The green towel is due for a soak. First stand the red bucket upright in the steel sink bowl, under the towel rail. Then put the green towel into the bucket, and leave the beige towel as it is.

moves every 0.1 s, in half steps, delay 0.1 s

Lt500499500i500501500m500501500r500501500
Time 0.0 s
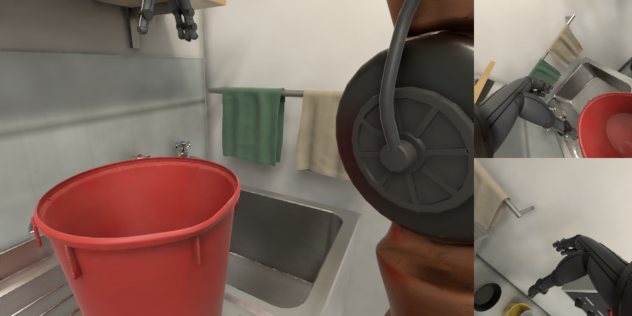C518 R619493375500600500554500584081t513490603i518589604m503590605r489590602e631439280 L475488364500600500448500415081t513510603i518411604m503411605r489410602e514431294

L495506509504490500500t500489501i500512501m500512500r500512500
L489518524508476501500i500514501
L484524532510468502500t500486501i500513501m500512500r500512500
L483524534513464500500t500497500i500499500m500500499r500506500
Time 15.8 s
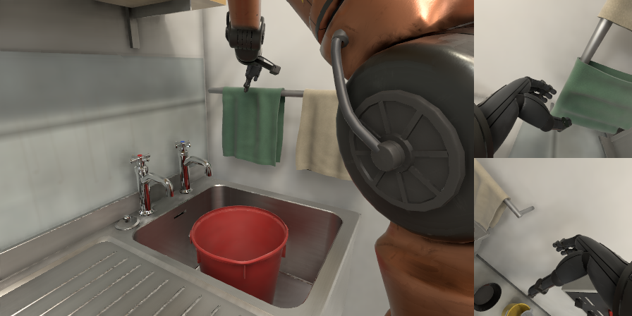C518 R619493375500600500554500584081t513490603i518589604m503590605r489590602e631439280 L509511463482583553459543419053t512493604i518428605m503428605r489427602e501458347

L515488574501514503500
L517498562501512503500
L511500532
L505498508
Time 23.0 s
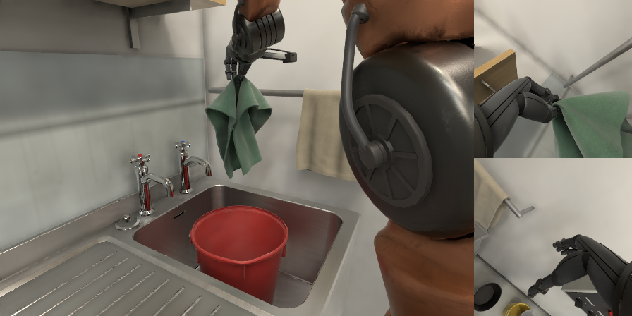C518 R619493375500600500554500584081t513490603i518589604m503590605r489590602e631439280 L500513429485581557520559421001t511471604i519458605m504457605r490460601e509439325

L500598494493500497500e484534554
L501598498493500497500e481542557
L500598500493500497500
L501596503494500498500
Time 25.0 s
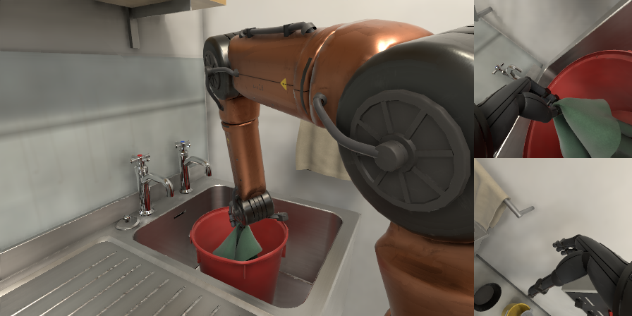C518 R619493375500600500554500584081t513490603i518589604m503590605r489590602e631439280 L501613424492595529524530408000t511471604i519459605m503458605r490460601e501503367

L503566493490500498500
L503558493493500497500
L500532494494500498500
L499508497
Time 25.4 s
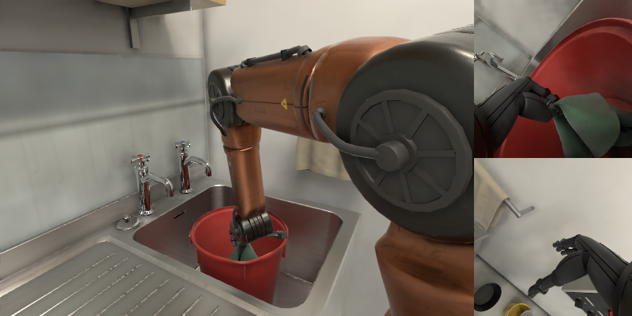C518 R619493375500600500554500584081t513490603i518589604m503590605r489590602e631439280 L501625423494597523524524406000t511471604i519459605m503458605r490460601e502513368

hold
hold
hold
hold
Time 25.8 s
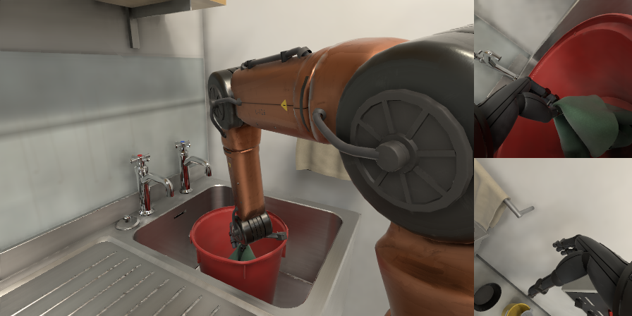C518 R619493375500600500554500584081t513490603i518589604m503590605r489590602e631439280 L501625423494597523524524406000t511471604i519459605m503458605r490460601e502512368

Lt505472487i497518491m501508496
Lt503483493i498508496m501500498r499494501
Lt502500499i500490501m501489500r499487501
Lt502510500i500487500m501483500r499482502
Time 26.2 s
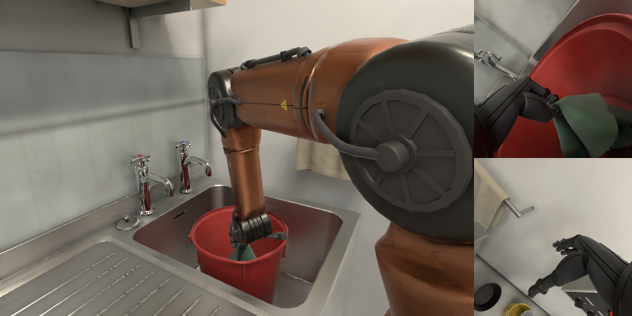C518 R619493375500600500554500584081t513490603i518589604m503590605r489590602e631439280 L501624423494597523524524406002t511470604i518456606m503455605r490455601e502512368

Lt502512500i500482499m501484500r500488501
Lt501512501r500491500
Lt500505501i500493500m500497501
Lt500501500
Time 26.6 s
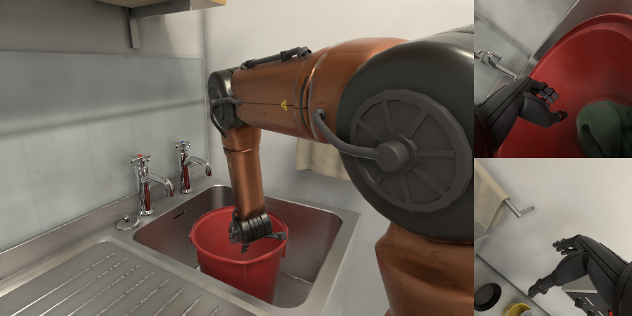C518 R619493375500600500554500584081t513490603i518589604m503590605r489590602e631439280 L501624423494597523524524406030t513482605i518439605m504439605r490441602e502512368

L501492498t500506500i500493500m500494500r500491500
L501470498t500516500i500484500m500484500r500483500
L501448496r500486500
L502436494r500490500
